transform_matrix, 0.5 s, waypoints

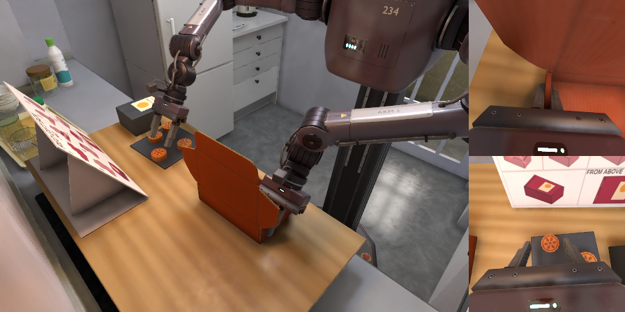R 578 -384 167, 56 4 -83, 8 -100 0, 66. L 575 52 119, 59 3 -81, 4 -100 0, 9. Camera 938 313 711, -54 -55 -64, -71 70 -1
right matrix: 0.826 0.079 0.558 0.578 0.067 -0.997 0.041 -0.384 0.559 0.003 -0.829 0.167; gripper: 0.066
left matrix: 0.804 0.044 0.593 0.575 0.034 -0.999 0.028 0.052 0.593 -0.002 -0.805 0.119; gripper: 0.009

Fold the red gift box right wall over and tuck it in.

right matrix: 0.827 0.079 0.557 0.589 0.067 -0.997 0.042 -0.388 0.559 0.003 -0.829 0.133
left matrix: 0.808 0.044 0.587 0.575 0.034 -0.999 0.028 0.053 0.588 -0.003 -0.809 0.118; gripper: 0.042
